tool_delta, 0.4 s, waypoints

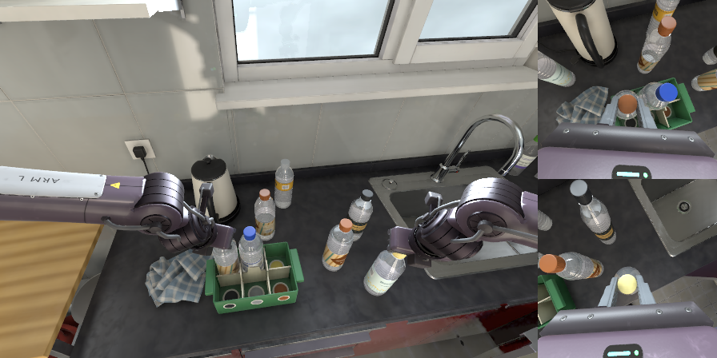R 324 535 305, 10 92 38, 97 0 -25, 31. L -123 532 344, 12 86 49, 97 0 -24, 31. Base. Head 0 44. Camera 1531, 0 69 72, 100 0 0

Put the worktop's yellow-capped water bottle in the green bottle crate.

R505500487500500500469 L500500500499500501521 B500500500 E500500
